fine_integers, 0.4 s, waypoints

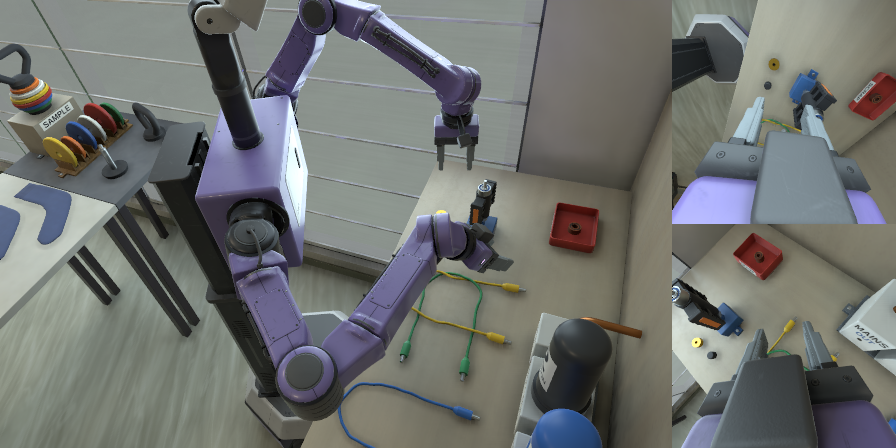R 542 -199 1026, 64 30 -71, 42 -91 0, 52. L 501 55 1066, 1 0 -100, 99 -17 1, 54. Base. Camera 325 -840 1838, -10 69 -72, 99 0 -14
54231,-19910,102591,-26939,-6011,-11155,5181,50064,5524,106609,23971,20192,68,5431,0,0,0

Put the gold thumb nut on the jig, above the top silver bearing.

54316,-19967,102526,-26951,-6004,-11144,5180,47277,7450,92325,28584,13094,-11,5431,-3,0,0
